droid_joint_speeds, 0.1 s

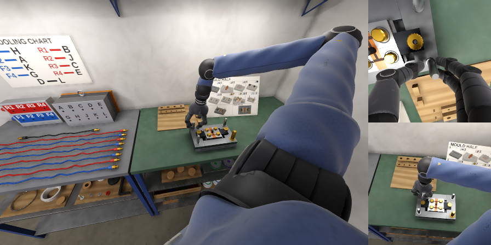R joints -2 105 -2 133 -69 6 94, 495 -520 80, 11 6 -99, 75 65 12, 22, tips 0 -23 176, 15 21 178, -15 21 178. Torso joints 663. Base. Head -44 40. Camera 115 -67 608, 55 -52 -65, -69 -72 0

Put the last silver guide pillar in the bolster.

[0.18, 0.09, 0.00, 0.01, -0.06, 0.18, 0.03, 0.86, 0.000, 0.000, 0.000, 0.000, 0.000, 0.000, 0.000, 0.000, 0.000, -0.001, 0.000, 0.000, 0.00, 0.00, 0.00]
